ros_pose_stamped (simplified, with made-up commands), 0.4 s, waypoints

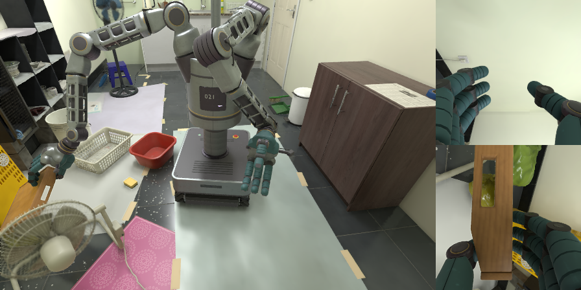R 509 -922 410, 31 -67 -67, 37 -56 74, 4, tips 0 -17 231, 37 16 235, 0 15 234, -37 14 234. L 745 206 747, 98 -21 1, -1 1 100, 84, tips 0 57 232, 37 -55 235, 0 -55 235, -37 -55 235. Camera 1314 109 1287, -81 -6 -59, -8 100 1
right_pose: {position: {x: 0.5092, y: -0.9221, z: 0.4103}, orientation: {x: 0.882, y: 0.241, z: 0.068, w: 0.399}}
right_gripper: {position: 0.0035}
right_thumb: {thumb_x: 0.0000, thumb_y: -0.0168, thumb_z: 0.2312}
right_index: {index_x: 0.0368, index_y: 0.0157, index_z: 0.2345}
right_middle: {middle_x: 0.0000, middle_y: 0.0150, middle_z: 0.2338}
right_ring: {ring_x: -0.0368, ring_y: 0.0141, ring_z: 0.2336}
left_pose: {position: {x: 0.7446, y: 0.2058, z: 0.7468}, orientation: {x: 0.546, y: 0.445, z: 0.446, w: 0.553}}
left_gripper: {position: 0.0839}
left_thumb: {thumb_x: 0.0000, thumb_y: 0.0575, thumb_z: 0.2317}
left_index: {index_x: 0.0368, index_y: -0.0546, index_z: 0.2347}
left_middle: {middle_x: 0.0000, middle_y: -0.0547, middle_z: 0.2346}
left_ring: {ring_x: -0.0368, ring_y: -0.0546, ring_z: 0.2347}

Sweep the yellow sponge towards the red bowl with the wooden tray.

right_pose: {position: {x: 0.4704, y: -0.8864, z: 0.4054}, orientation: {x: 0.896, y: 0.237, z: 0.052, w: 0.373}}
right_gripper: {position: 0.0000}
right_thumb: {thumb_x: 0.0000, thumb_y: 0.0024, thumb_z: 0.2229}
right_index: {index_x: 0.0369, index_y: -0.0001, index_z: 0.2286}
right_middle: {middle_x: 0.0000, middle_y: 0.0044, middle_z: 0.2297}
right_ring: {ring_x: -0.0369, ring_y: 0.0036, ring_z: 0.2297}
left_pose: {position: {x: 0.7445, y: 0.2058, z: 0.7465}, orientation: {x: 0.546, y: 0.445, z: 0.445, w: 0.552}}
left_gripper: {position: 0.0847}
